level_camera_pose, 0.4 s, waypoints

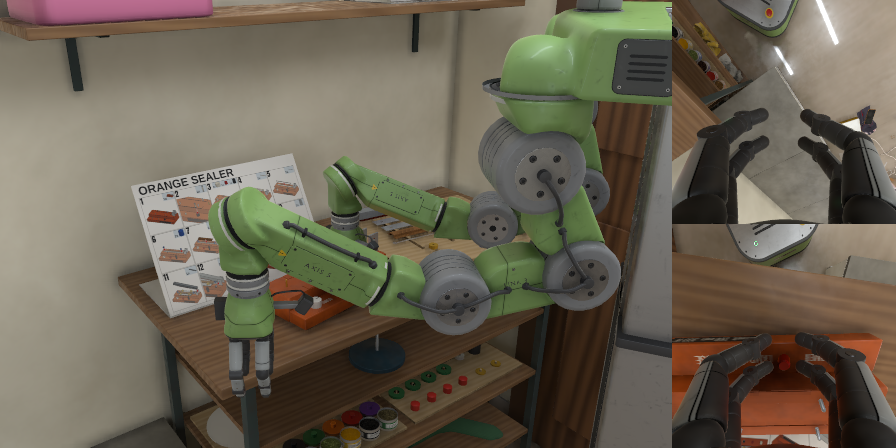R 15 662 1233, 0 100 0, -71 0 -71, 25, tips 18 -21 147, 18 20 147, -18 21 147, -18 -22 147. L -127 572 786, 0 100 0, 2 0 -100, 35, tips 18 25 147, 18 -25 147, -18 -25 147, -18 25 147. Base. Camera 716, 0 38 92, 100 1 0
R504666558500600500429500429025t500500500i500500500m500500500r500500500 L468643447500600500502500400035t500500500i500500500m500500500r500500500 B500500500

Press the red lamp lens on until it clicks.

R504663558500600500429500429023t500503500i500497500m500497500r500503500 L468643446500600500502500400035t500501500
